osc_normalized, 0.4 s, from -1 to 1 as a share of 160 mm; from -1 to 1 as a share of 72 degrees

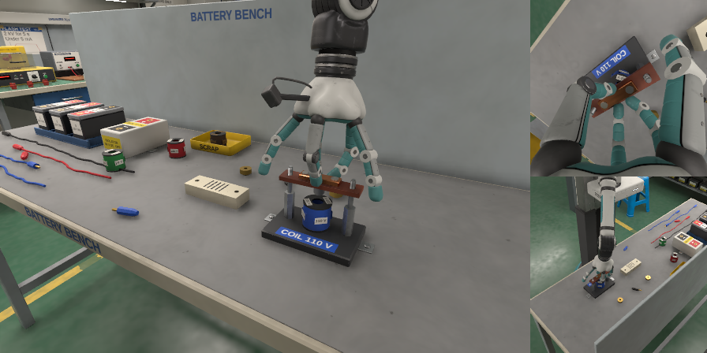R 500 -416 927, -17 -2 -98, 98 6 -17, 23, tips 0 -19 145, 89 -29 145, 12 15 145, -11 16 145, -90 -29 145. Base. Camera 95 -588 1128, 74 52 -42, 57 -82 -1

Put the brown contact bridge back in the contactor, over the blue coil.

[0.003, 0.001, -0.064, 0.000, 0.000, 0.000, 0.90, 0.000, 0.000, 0.000, 0.000, 0.000, 0.000, 0.000, 0.000, 0.000, 0.000, 0.000, 0.000, 0.000, 0.000, 0.000, 0.000, 0.000, 0.000]
